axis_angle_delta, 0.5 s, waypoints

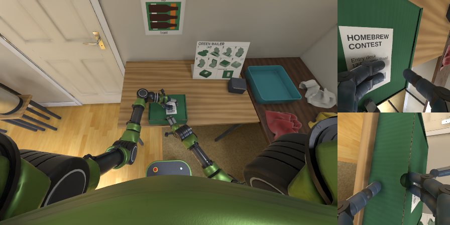R 437 -9 60, 79 36 -50, 46 20 86, 46, tips 0 -30 145, 12 33 147, -12 33 147. L 531 -40 113, -1 -64 -77, -1 -77 64, 30, tips 0 24 145, 12 -23 146, -12 -23 147. Base. Camera 95 26 883, 45 -3 -89, -4 -100 2

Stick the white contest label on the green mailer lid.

right position: 0.0 0.1 -0.3; rotation: 0.28 -0.12 0.95 0.7; gripper: 5.0; thumb: 0.0 -0.4 0.1; index: 0.0 0.0 0.0; middle: 0.0 0.0 -0.1
left position: -2.3 -1.2 -0.9; rotation: 0.34 0.53 -0.78 0.3; thumb: 0.0 0.0 0.0; index: 0.0 -0.1 0.0; middle: 0.0 0.0 0.0
base: -0.1 0.0 0.0
